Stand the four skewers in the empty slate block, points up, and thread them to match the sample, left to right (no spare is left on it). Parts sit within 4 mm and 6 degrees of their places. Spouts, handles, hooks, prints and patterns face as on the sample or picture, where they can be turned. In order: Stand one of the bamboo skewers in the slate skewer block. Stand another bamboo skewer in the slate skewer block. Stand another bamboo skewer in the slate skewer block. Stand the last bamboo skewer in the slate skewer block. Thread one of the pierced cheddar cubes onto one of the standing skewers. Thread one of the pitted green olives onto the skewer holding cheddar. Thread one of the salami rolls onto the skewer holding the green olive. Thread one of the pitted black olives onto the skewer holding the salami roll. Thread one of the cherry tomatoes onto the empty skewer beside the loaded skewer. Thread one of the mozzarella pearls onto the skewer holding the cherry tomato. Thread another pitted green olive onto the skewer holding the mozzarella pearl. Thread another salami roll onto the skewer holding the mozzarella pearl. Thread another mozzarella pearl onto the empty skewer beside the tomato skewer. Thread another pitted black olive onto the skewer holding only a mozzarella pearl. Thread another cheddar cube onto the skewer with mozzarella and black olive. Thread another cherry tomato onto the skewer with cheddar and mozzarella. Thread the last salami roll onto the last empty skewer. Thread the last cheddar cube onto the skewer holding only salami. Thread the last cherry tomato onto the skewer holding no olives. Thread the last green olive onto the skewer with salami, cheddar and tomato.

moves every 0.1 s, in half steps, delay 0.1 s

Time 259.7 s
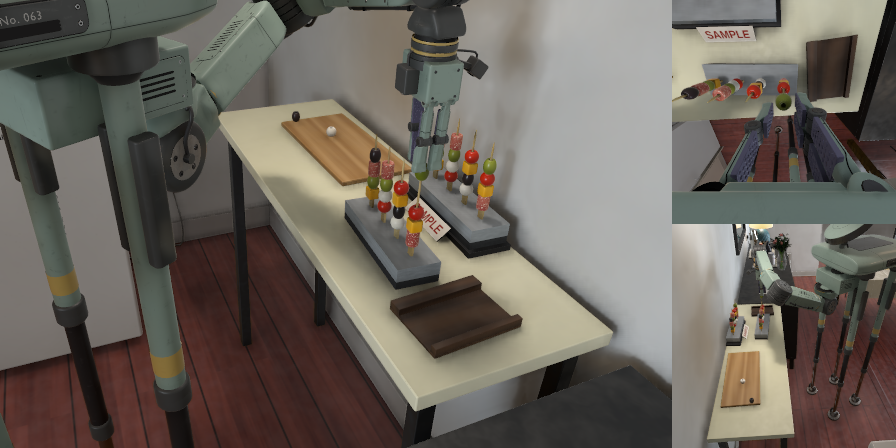C531 R532596458500600500534500406027e477557526

R500496500
hold
R500500500500500500481
hold
hold
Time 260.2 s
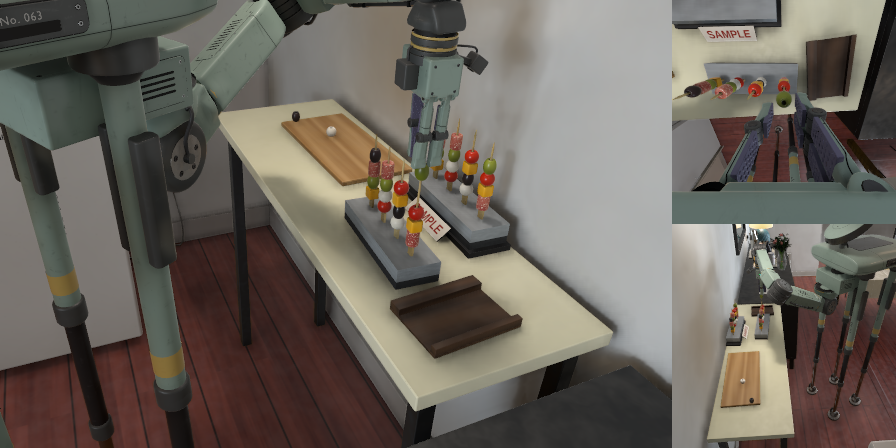C531 R532595458500600500534500406026e477557526

hold
hold
hold
hold
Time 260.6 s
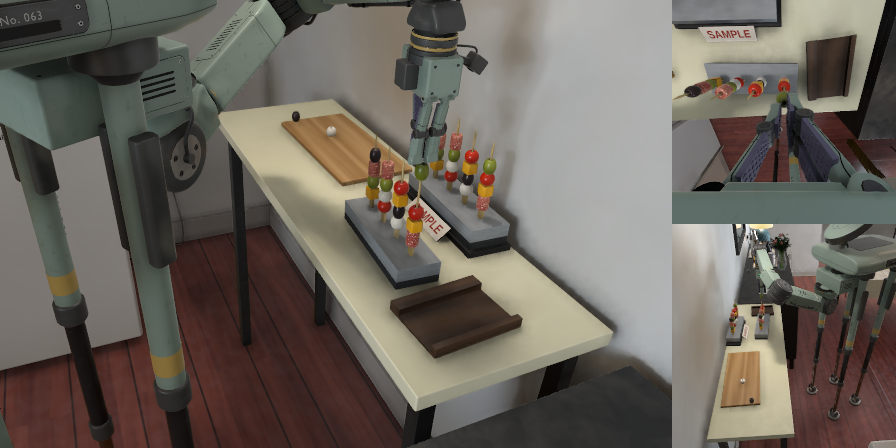C531 R532595458500600500534500406006e477557526

hold
R500506500
R500516500
R498526499
R496534499
